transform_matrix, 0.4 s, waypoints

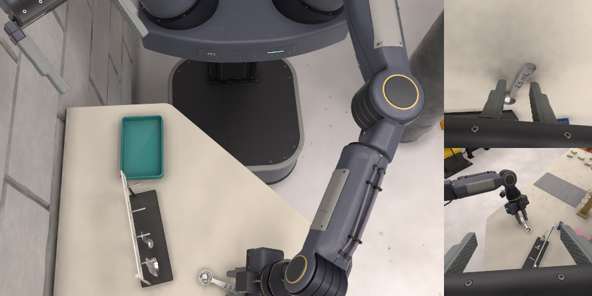R 410 -217 414, 64 51 -58, 67 -73 10, 110. L 658 -60 22, -6 -50 -86, 99 -12 0, 30. Camera 724 -87 901, -36 2 -93, 5 100 0
right matrix: 0.371 0.672 0.641 0.410 0.452 -0.733 0.508 -0.217 0.811 0.101 -0.576 0.414; gripper: 0.110
left matrix: 0.103 0.993 -0.062 0.658 0.859 -0.120 -0.499 -0.060 -0.502 -0.002 -0.865 0.022; gripper: 0.030

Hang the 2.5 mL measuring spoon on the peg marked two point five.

right matrix: 0.370 0.672 0.641 0.410 0.452 -0.733 0.508 -0.217 0.812 0.103 -0.575 0.414
left matrix: 0.102 0.993 -0.060 0.638 0.859 -0.118 -0.498 -0.060 -0.502 -0.001 -0.865 0.016
